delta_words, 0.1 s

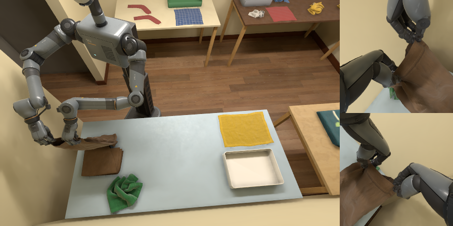R -675 887 301, 4 99 -11, 38 -12 -92, 0, tips 16 46 120, 24 54 124, 6 54 123, -13 50 121. L -560 917 306, 5 99 -10, 23 9 97, 1, tips 14 -35 124, 24 -51 125, 6 -54 127, -13 -48 121. Base. Camera 1329, 0 88 47, 100 0 0

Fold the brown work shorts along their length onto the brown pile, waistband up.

R up 3 near 21 tipnear 1t505522488i498483492m500493497r500501500 L right 1 up 5 near 21 tipnear 1 tipright 1 close 1t507464483i498521489m500514493r500500500 B500500500
